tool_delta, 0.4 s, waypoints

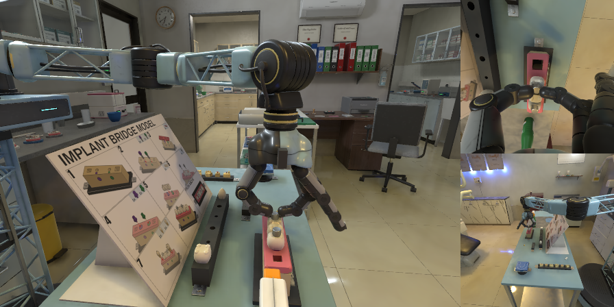R 88 260 433, 0 100 0, 100 0 -9, 9, tips 0 -18 157, 30 113 167, 0 14 159, -30 113 167. Camera 1224, 0 29 96, 100 1 0

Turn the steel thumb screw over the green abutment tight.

R499500501500500567491t500503499i500491506m500497498r500490506
